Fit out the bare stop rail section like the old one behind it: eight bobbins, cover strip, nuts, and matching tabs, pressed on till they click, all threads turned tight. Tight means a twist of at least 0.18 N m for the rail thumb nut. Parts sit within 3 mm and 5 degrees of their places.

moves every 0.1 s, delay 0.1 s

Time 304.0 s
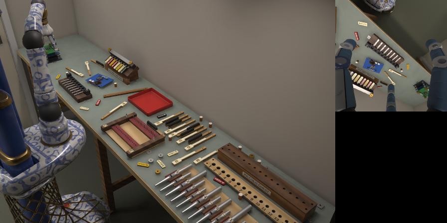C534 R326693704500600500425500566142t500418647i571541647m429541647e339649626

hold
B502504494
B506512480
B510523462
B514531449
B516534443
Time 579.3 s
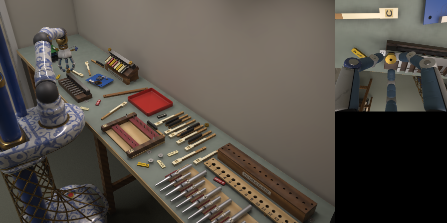C534 R326757768500600500525500403037t500473647i523513646m477514646e324676690

hold
R501499500
hold
hold
Rt500506502i508504500m505497501
hold
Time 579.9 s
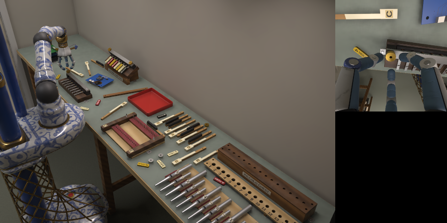C534 R326755769500600499525500403037t500473647i523514646m477514646e324675689

Rt500506502i508504500m505497501
Rt500508500i508505500m505497501
R500499500t500510499i507505500m505497501
Rt500511498m505497501
Ri503502500m505496500
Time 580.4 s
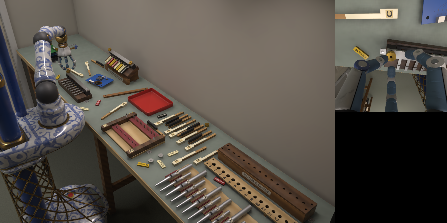C534 R326754769500600499525500403033t500486648i535520646m484510648e324675689

Rt500504499m507496499
Rm507496498
hold
hold
R500495500
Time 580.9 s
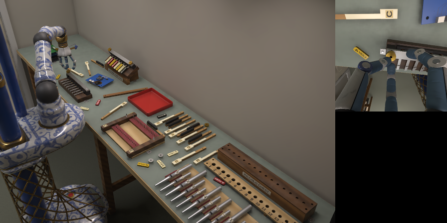C534 R326754769500600499525500403024t500492647i537522646m492505647e324675689

R500491500
R500493499
hold
R500500500
hold
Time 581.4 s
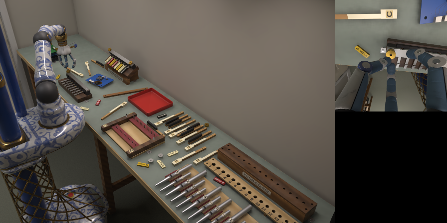C534 R326752769500600500525500403024t500492647i537522646m493505647e324674689

hold
B501495500
B501486500
B502476500
B503467500
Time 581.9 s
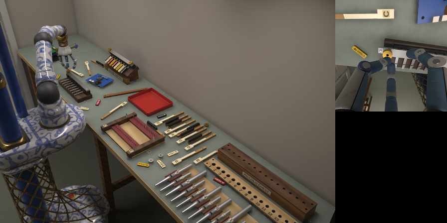C534 R328752766500600499525499403024t500492647i537522646m493505647e326674687

B505458500
B506450500
B506445500
B506440500
B506436500
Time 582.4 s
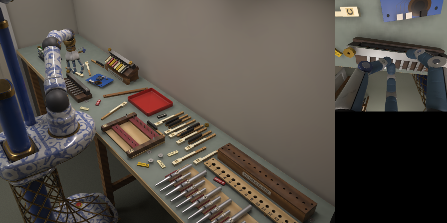C534 R346752746500600499525499403024t500492647i537522646m493505647e342674669

B507433500
B507433500
B507433500
B507436500
B506440500
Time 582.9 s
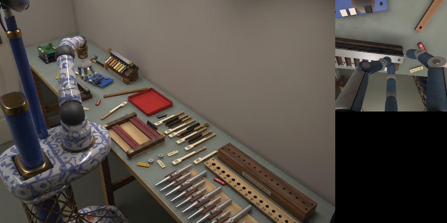C534 R371752719500600500525500403024t500492647i537522646m493505647e367674642

B506444501
B505451500
B504460500
B503468500
B503477500
